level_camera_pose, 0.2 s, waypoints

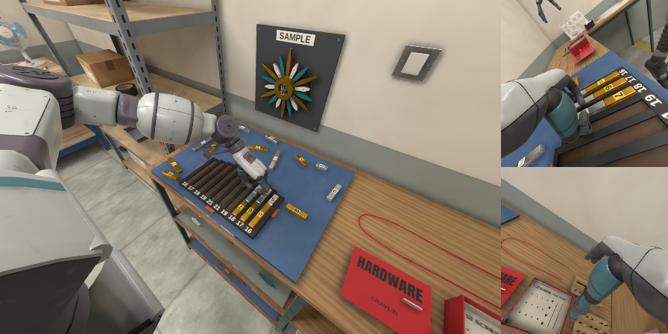R 606 300 11, 0 100 0, 63 0 78, 119, tips 21 -14 152, 30 130 154, 6 130 155. L 19 570 456, 13 99 -8, -82 15 56, 8, tips 24 -38 133, 27 -77 136, 9 -56 79. Base. Head 39 44. Camera 619, 0 70 71, 100 0 0
R652575253500600500563500578119t500500500i500500500m500500500 L505642364513599492418515556008t500500500i500500500m500500500 B500500500 E500500

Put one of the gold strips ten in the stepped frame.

L505637367514599494412515545009i499498500m500501506
